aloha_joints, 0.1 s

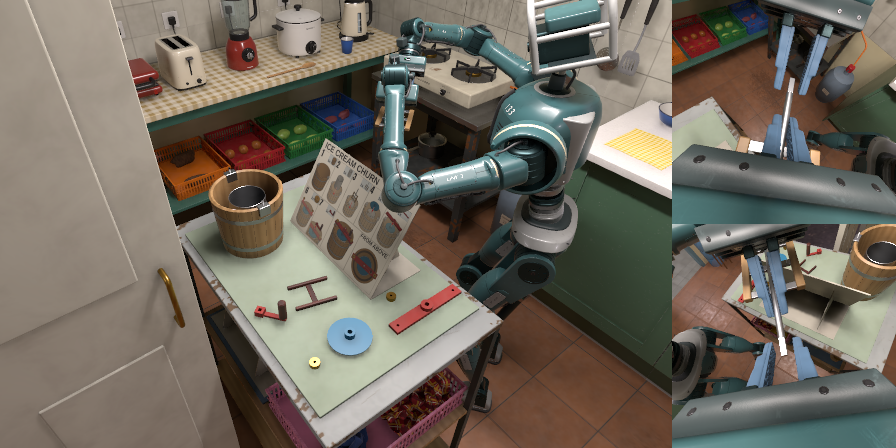R joints 103 34 -81 93 -51 73 -41, 441 -9 1204, -12 66 -74, 98 19 1, 26. L joints 77 39 -45 111 -80 84 -8, 429 57 1203, 13 -69 -71, -98 -19 0, 9. Torso joints 436. Base. Camera 49 1302 1835, 33 -69 -64, -91 -42 0
[1.344, 0.683, -0.791, 1.934, -1.390, 1.458, -0.141, 0.08, 1.794, 0.601, -1.413, 1.619, -0.898, 1.266, -0.713, 0.23, 0.436, 0.000, 0.000, 0.000]

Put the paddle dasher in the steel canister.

[1.347, 0.682, -0.792, 1.934, -1.389, 1.460, -0.140, 0.00, 1.795, 0.600, -1.412, 1.618, -0.896, 1.267, -0.713, 0.00, 0.436, 0.000, 0.000, 0.000]
